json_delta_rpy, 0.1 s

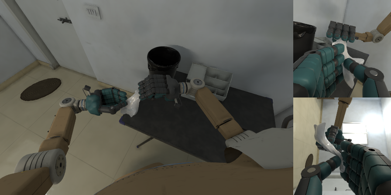R 468 -155 985, 25 97 0, 1 0 100, 0, tips 0 -14 179, 43 6 185, 14 6 185, -14 6 185, -43 6 185. L 480 -40 937, -25 -97 1, -94 25 23, 0, tips 0 17 180, 43 -5 184, 14 -5 184, -14 -5 184, -43 -4 184. Camera 88 -28 1488, 55 -20 -81, -35 -94 0

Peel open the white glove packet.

{"left": {"position": {"x": 0.0, "y": 2.1, "z": -0.4}}}
